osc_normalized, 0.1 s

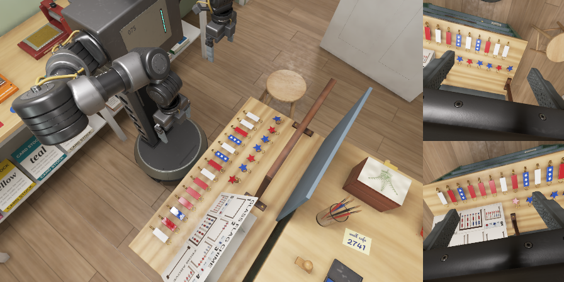R 412 -202 409, 0 0 -100, 0 100 0, 110. L 371 112 486, 0 0 -100, 0 100 0, 110. Base. Camera 767 -461 1143, -28 35 -90, 80 59 -2

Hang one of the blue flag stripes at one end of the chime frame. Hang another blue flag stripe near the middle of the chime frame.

[0.001, 0.004, -0.066, 0.000, 0.000, 0.000, -1.00, 0.001, 0.004, -0.064, 0.000, 0.000, 0.000, -1.00, 0.000, 0.000, 0.000]
